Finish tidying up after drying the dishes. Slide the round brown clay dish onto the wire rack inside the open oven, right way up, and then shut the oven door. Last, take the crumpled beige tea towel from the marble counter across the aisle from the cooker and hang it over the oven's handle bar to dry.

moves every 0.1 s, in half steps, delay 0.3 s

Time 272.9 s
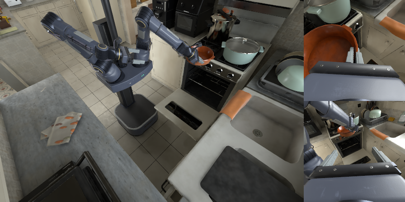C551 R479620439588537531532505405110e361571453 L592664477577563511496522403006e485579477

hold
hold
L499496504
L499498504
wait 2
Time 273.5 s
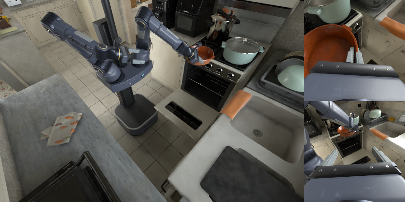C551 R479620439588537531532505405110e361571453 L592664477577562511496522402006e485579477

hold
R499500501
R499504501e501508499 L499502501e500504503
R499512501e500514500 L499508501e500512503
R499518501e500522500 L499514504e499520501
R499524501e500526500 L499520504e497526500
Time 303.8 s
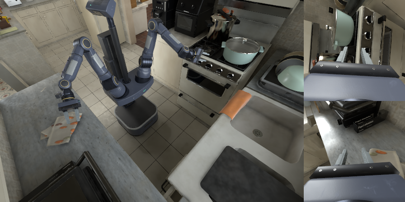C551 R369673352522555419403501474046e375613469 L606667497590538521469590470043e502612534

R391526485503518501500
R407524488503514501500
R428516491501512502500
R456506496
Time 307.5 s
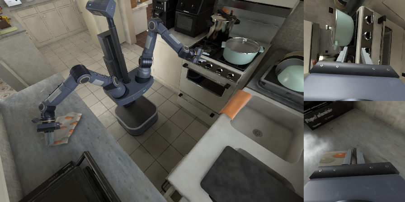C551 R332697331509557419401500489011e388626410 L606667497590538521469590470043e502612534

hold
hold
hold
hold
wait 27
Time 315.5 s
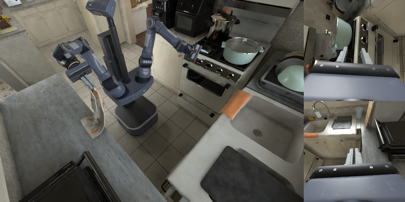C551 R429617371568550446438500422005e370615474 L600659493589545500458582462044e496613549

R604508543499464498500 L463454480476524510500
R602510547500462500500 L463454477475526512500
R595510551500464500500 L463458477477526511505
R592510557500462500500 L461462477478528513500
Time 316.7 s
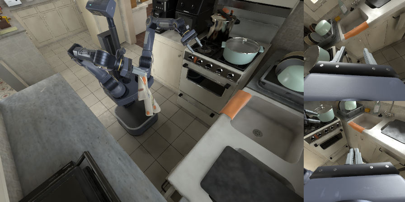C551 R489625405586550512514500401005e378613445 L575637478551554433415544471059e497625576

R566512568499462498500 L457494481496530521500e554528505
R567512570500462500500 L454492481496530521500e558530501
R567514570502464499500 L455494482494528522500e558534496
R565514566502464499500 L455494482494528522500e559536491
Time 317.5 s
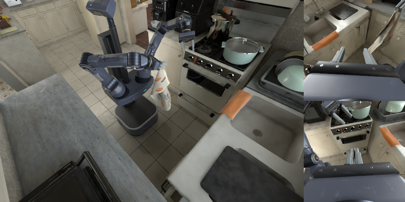C551 R518631435567550555564500423005e405617422 L556635470498557418401512511059e521639576

R530504536499480498500 L475494494497516511500e540528481
R511502515 L486496499e520514491
L493498500e505504497
L495498499500500500500
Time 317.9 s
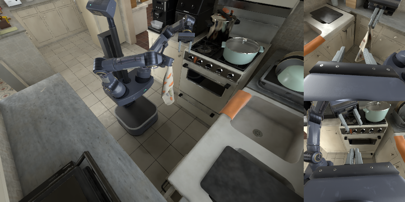C551 R529633446554550568578500438005e422622418 L550634467478553418404501527059e532646572

hold
hold
hold
R495498499 L496498500
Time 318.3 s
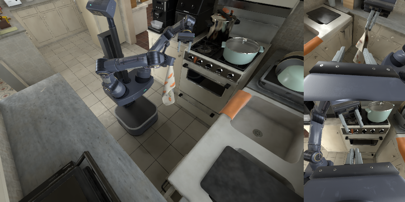C551 R529633446553550568579500438005e423622418 L549634467477553418404500527059e532647572

L494498501
hold
hold
hold
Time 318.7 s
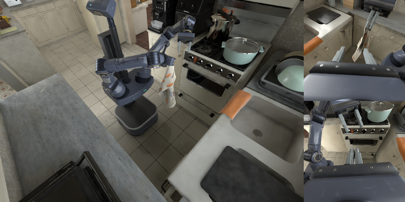C551 R529633446554550568579500438005e422622418 L549634467477553418404500527059e532647572

hold
E511500
E533502
E563504
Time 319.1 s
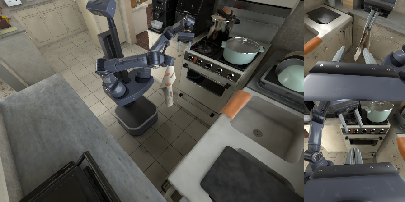C551 R529633446554550568579500438005e422622418 L549634467477553418404500527059e532647572

E593506
E620507
E642508
E657509
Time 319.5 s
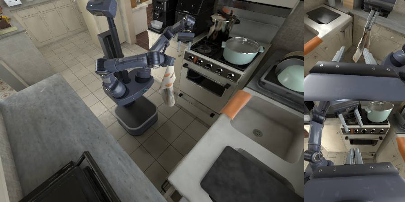C551 R529633446554550568579500438005e422622418 L549634467477553418404500527059e532647572

E665510
E664510
E654509
E637508
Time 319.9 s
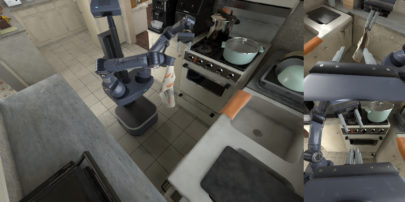C551 R529633446554550568579500438005e422622418 L549634467477553418404500527059e532647572

E613507
E583505
E549503
hold
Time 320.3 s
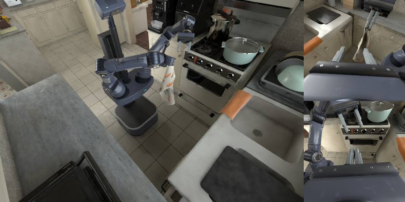C551 R529633446554550568579500438005e422622418 L549634467477553418404500527059e532647572

hold
hold
hold
hold
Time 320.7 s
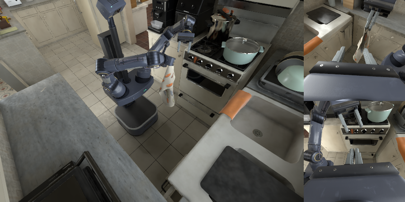C551 R529633446554550568579500438005e422622418 L549634467477553418404500527059e532647572

hold
hold
hold
hold
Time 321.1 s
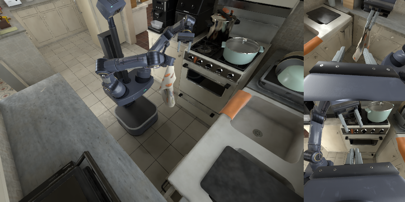C551 R529633446554550568579500438005e422622418 L549634467477553418404500527059e532647572

hold
L479510484500504500500e520516490
L459522466500510500500e540534478
L443532452500512500500e554546465
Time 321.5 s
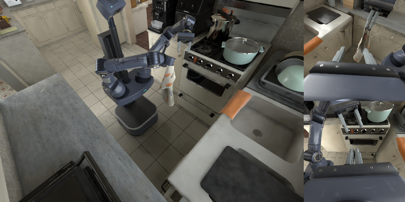C551 R529633446554550568579500438005e422622418 L549634467477553418404500527059e532647572

L432536442500514500500e551542458
L433534439500514500500e534520459
R496498500 L439532439500510500500
L453524440500506500500
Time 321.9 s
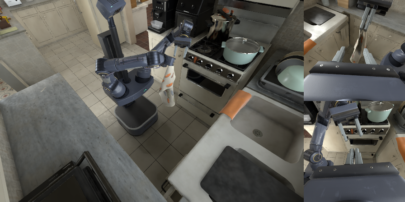C551 R529633446554550568579500438005e422622418 L538640458470553421406500535059e542655566

L465518441
L472514447
L475510454
L485504474
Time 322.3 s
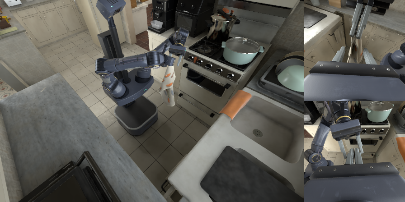C551 R529633446554550568579500438005e422622418 L528646444466553423409500540059e545654557

L493500490499500498500
hold
L498498501500500500460
L498498501500500500460
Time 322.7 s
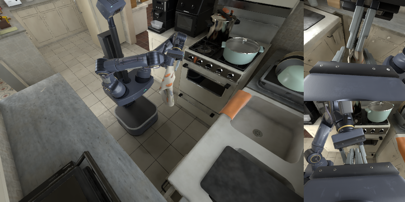C551 R529633446554550568579500438005e422622418 L525648438466553423409500540059e546652553

L498500501500500500460
L496500502500500500460
L496498502500500500460
hold
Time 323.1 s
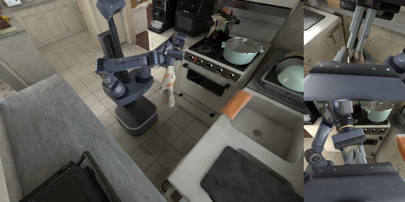C551 R529633446554550568579500438005e422622418 L525648438466553423409500540040e546652553

hold
hold
hold
hold
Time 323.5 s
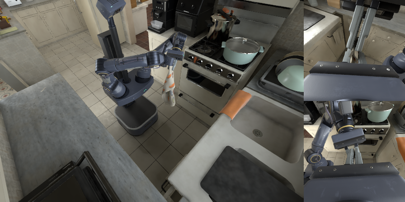C551 R529633446554550568579500438005e422622418 L525648438466553423409500540008e546652553

hold
hold
hold
hold
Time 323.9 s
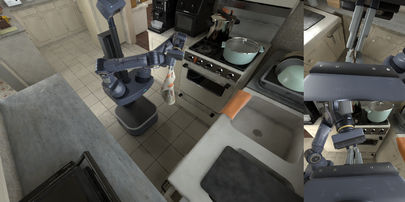C551 R529633446554550568579500438005e422622418 L525648438466553423409500541007e546652553

hold
R496498500500500500535
hold
hold
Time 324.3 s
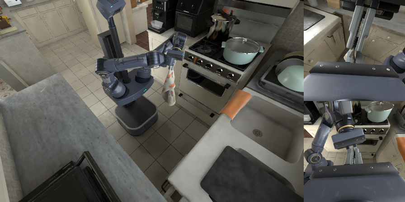C551 R529633446554550568579500438005e422622418 L525648438466553423409500541007e546653553

R498500501
hold
hold
hold
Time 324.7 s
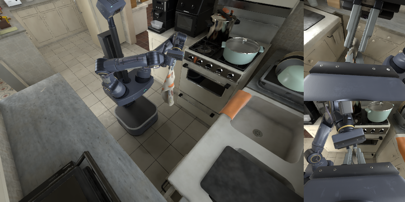C551 R529633446554550568578500438029e422622418 L525648438466553423409500541007e546652553

hold
R493496495
R478488477
R462482458502500499497
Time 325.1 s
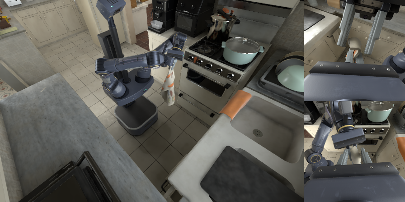C551 R529633446554550568579500438040e422622418 L525648438466553423409500541007e546652553

R452490448503502496500
R455508453503506496500 L502496504500498500500
R482542491505512493500 L515484517500488500500
R512572530507516492488 L531472536500478500500
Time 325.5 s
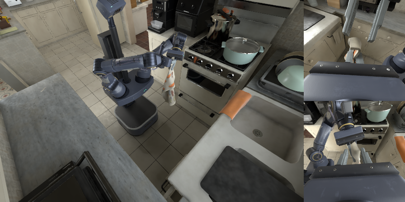C551 R523631438555549568578500437040e416621416 L525648438466553423409500541007e546653553

R524586549508518489500 L545460551500470500500
R526590549508518489493 L553454559500466500500
R525586546506516490500 L553452559500464500500
R525586546508516489495 L556452560500462500500
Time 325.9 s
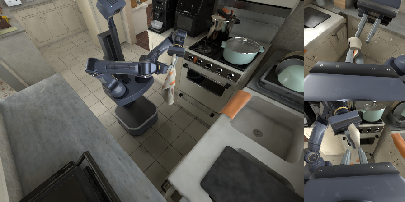C551 R524647442566540563570498428019e408619417 L533641447479553418403500524007e541650561

R526588549508518489500 L555450562500462500500
R526584549509518491496 L554454561500464500500
R527578551507516492500 L552458561500466500500
R529574550506514490500 L551462560500466500500
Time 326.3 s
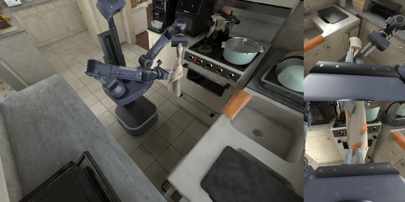C551 R530666453576532556560498420008e410622413 L545631460502553415400500498007e531645571

R529566550505510493500 L546466558500468500500
R526550545505508496500e579668411 L541474553502472499500
R527542547504508494492e581662443 L541478556499474498500
R535548554505510491500e595660476 L548480566499470498500
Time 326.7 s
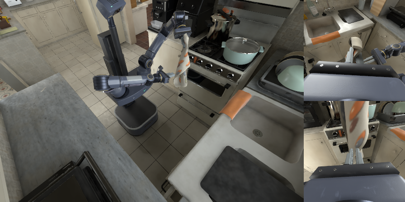C551 R536680462582526551553499415008e423645393 L555624471520553417403500477007e523642577

R545550565506512490500e604652507 L554480578500466500500
R549552574507510492500e603640532 L558484587500464500500
R550548576505508493500e592620551 L558488592500462500500e483502515
R554544578503506492500 L559494594500462500500e468500525
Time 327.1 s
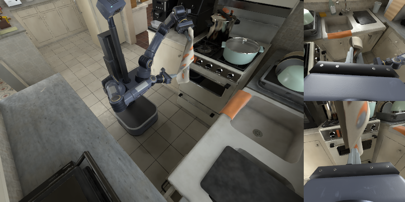C551 R544691474587519546547499412000e443679387 L566620486537553424410500456007e517641582

R556538579503506492500 L557496595500464500500
R554536578504504494500 L555498591500466500500
R556536579504504494500 L556500588500470500500
R556536579503504492500e556532584 L551502577502478499500
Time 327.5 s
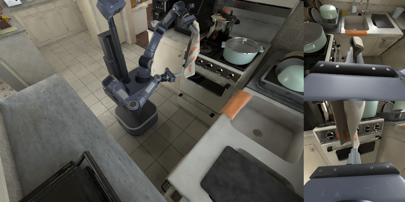C551 R556700491590513542542500409000e462701400 L579619506556553436425500434007e511642587

R557536581503504492500e554504583 L547504568502484499500
R557532581503504492500e550490585 L541504556499490498500
R553530577502504495500e544486585 L536506547
R547528568502502495500e537480580 L536506542500498500500
